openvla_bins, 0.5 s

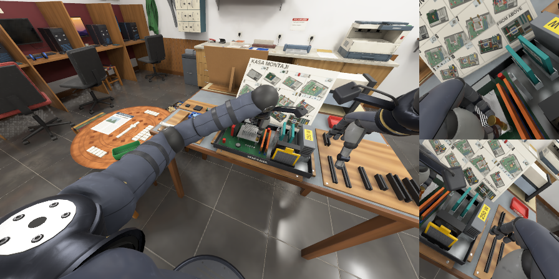R 332 23 368, 0 73 68, 44 -61 66, 96, tips 15 -12 123, 21 106 124, 4 106 125, -13 107 122, -28 104 102. L 207 -30 580, 0 73 68, -41 62 -66, 3, tips 16 -34 125, 16 -59 125, 6 -45 70, -10 -41 62, -22 -41 56. Base. Camera 1262, 0 -73 -68

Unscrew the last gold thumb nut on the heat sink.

128 128 128 128 128 128 255 128 128 128 128 128 128 128 128 128 128 128 128 128 128 128 128 128 128 128 128 128 27 121 142 131 129 115 131 128 128 128 128 128 128 128 128 128 128 128 128
